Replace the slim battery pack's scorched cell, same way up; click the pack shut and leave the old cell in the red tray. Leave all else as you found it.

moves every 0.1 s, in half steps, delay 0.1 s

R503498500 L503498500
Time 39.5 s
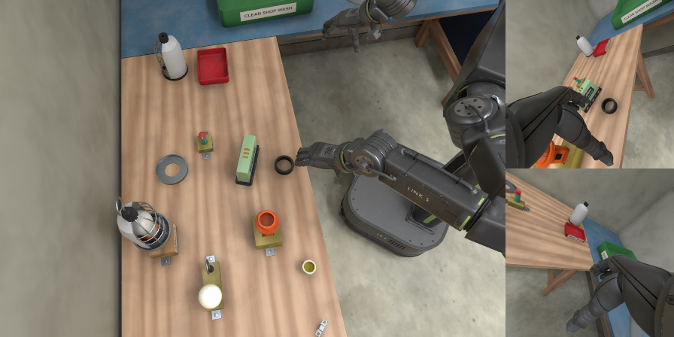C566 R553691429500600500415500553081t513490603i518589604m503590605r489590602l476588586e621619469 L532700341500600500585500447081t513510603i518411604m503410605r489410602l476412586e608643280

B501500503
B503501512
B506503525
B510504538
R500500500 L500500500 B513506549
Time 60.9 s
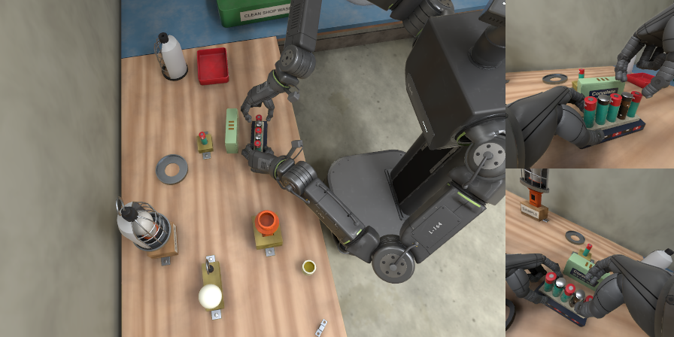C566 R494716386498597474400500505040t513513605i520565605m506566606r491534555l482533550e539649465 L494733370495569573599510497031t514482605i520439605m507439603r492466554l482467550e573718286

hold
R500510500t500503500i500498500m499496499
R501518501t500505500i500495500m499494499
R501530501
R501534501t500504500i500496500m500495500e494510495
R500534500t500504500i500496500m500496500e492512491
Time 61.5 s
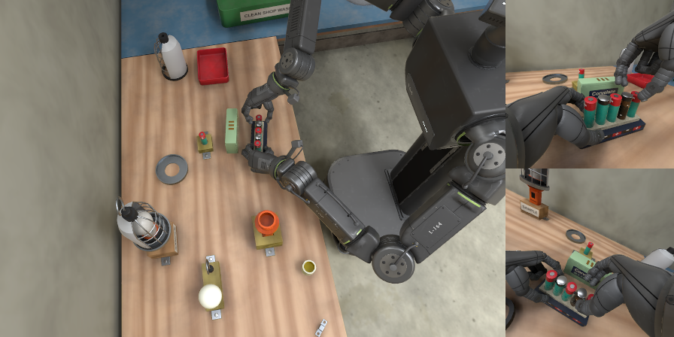C566 R494718386498597474400500505032t513517605i520562605m505561605r491534555l482533550e538651465 L494733370495569573599510497031t514482605i520439605m507439603r492466554l482467550e573718286

R500528500t500504500i500496500m500496500
Rt500504500i500496500m500496500
Rt500505500i500496500m500496500
R500502500t500505500i500496500m500496500
Rt500504500i500496500m500496500
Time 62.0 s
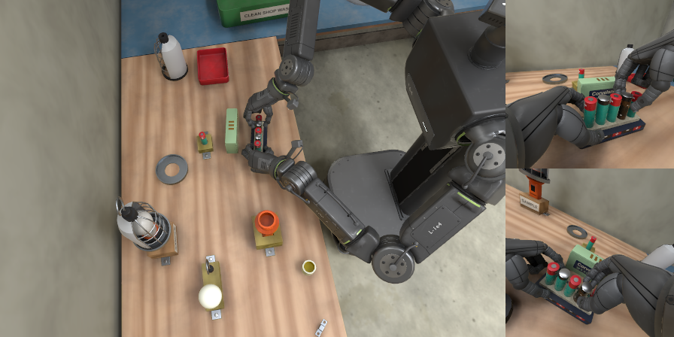C566 R494724386498597474400500505021t513522605i520556605m505555605r491534555l482533550e537653464 L494733370495569573599510497031t514482605i520439605m507439603r492466554l482467550e573718286

Rt499505500i500496500m500496500
Rt499505500i500498500m500496500
Rt499500500i500501500m500495500
Rt501506498i499497499m500498499
Rt502514495i499493498m500495497r500500498l500501498
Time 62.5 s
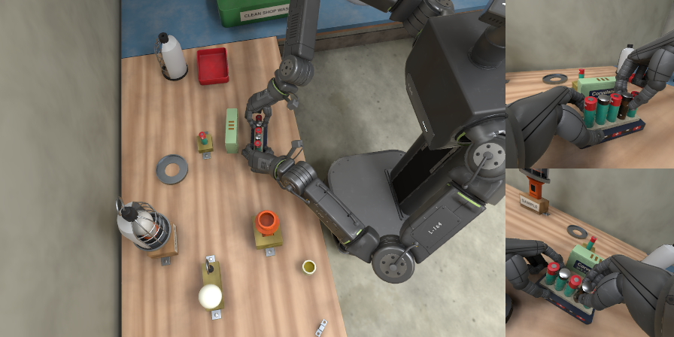C566 R494724386498597474400500505013t512526605i520553605m505550606r491534555l482533550e537653464 L494733370495569573599510497031t514482605i520439605m507439603r492466554l482467550e573718286

Rt502518494i499492498m500495497l501500498
Rm500494497r500500497l501500498
Ri499492498m500493497l501501498
Rm500492496r500500498l501500498
Ri498491497r500500498l500500498
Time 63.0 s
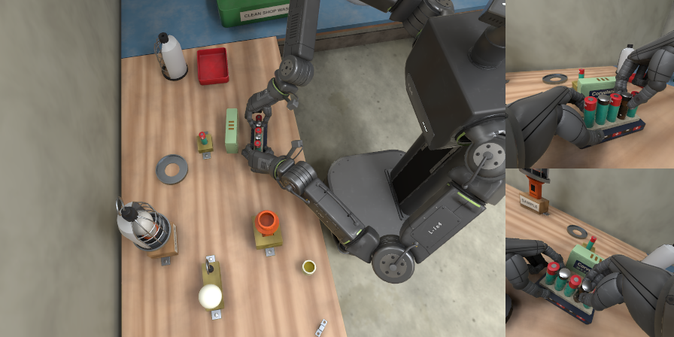C566 R494724386498597474400500505011t513528604i520553605m505551605r491534552l482534547e537653463 L494733370495569573599510497031t514482605i520439605m507439603r492466554l482467550e573718286

hold
R500498500r500500498l500500498 L501516501
R500494500t502516494r500500498 L501520501
R500486500t502517494m499491496r500501498l500501498 L501524501
R500480500t502518493i499490497r500501498
R500478500t502520492i498489496m499490495
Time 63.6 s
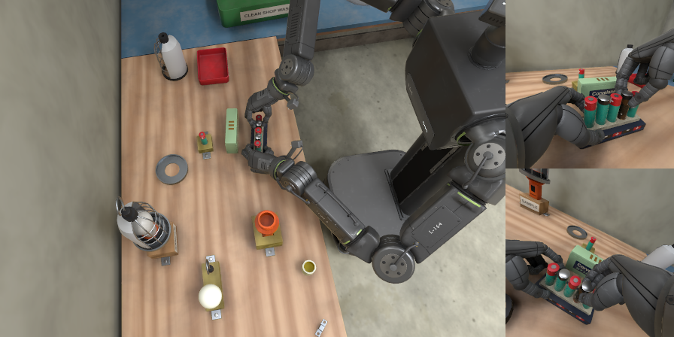C566 R494723386498597474400500505011t513528604i520553605m505550605r492534549l482534544e537653464 L494733370495568573599511497031t515482605i520439605m508439603r492466554l482467550e573718286

R500478500t503521491m500489495r500501499l500501499
R500478500i498489496r500501499
R499476501
R499478501
R499486501
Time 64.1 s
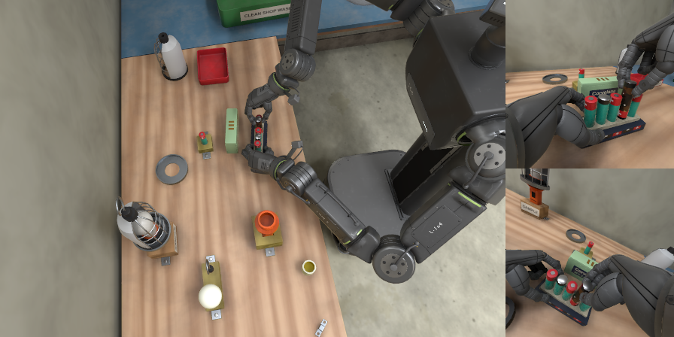C566 R495718385498597474400500505010t512529604i520553605m505551605r492536547l482535543e538650464 L494733370495568573599511497031t515482605i520439605m508439603r492466554l482467550e573718286

hold
hold
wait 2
R500490500
R500476500
R500448500
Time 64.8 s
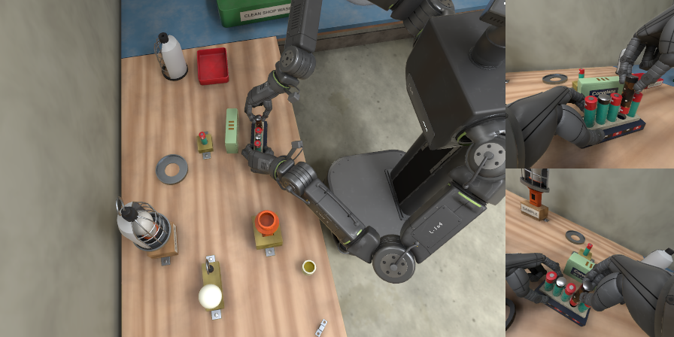C566 R495715386498597474400500505010t512529604i520553605m505551605r492536547l482535543e539649465 L494733370495568573599511497031t515482605i520439605m508439603r492466554l482467550e573718286

R496430504
R483430528506500500500t504519493i498488496m499488494r500501499 L503518503
R466446553511498499500 L503514503
R451472582517498499500e526488534 L503510503
R442492601520498499500t503520492i497487495m500492495e523496534 L500504503
